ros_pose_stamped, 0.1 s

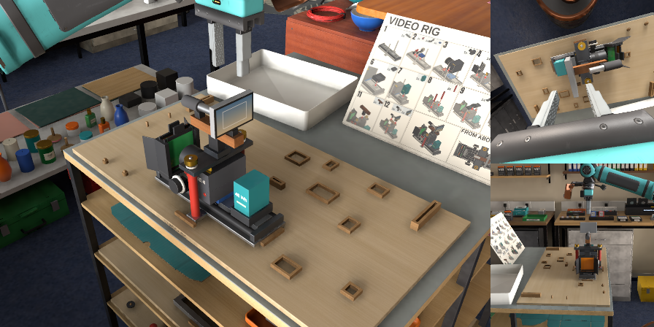R 514 -254 339, 1 0 -100, 30 95 0, 49. Base. Camera -151 -637 665, 73 39 -57, 47 -88 -1
pose: {position: {x: 0.5136, y: -0.2540, z: 0.3395}, orientation: {x: 0.151, y: 0.988, z: 0.000, w: 0.003}}
gripper: {position: 0.0492}
base: {forward: 0.0000, left: 0.0000, turn_left: 0.000}

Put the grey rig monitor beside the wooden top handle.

pose: {position: {x: 0.5132, y: -0.2538, z: 0.3472}, orientation: {x: 0.151, y: 0.988, z: 0.001, w: 0.002}}
gripper: {position: 0.0702}
